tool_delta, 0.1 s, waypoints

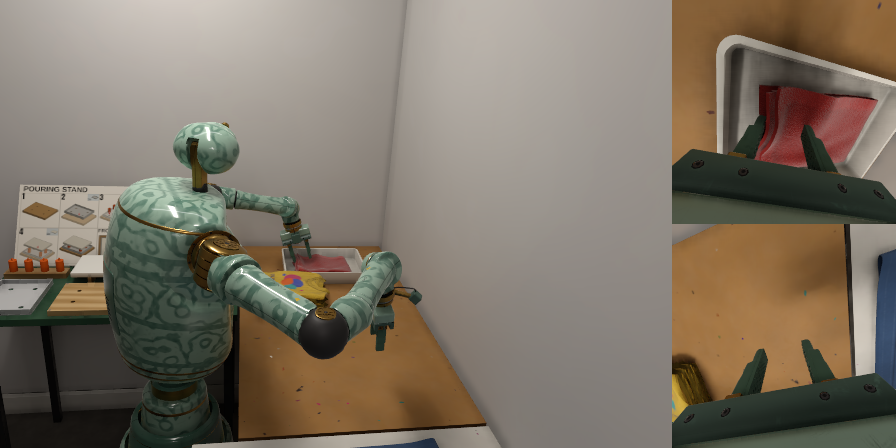R 150 708 1147, 6 98 18, 17 17 -97, 49. L -76 829 1888, 30 96 3, 94 -30 14, 50. Base. Camera 878, 2 34 94, 100 -7 0

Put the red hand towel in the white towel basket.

R500499501499499500500 L500501479509500500503 B500500500
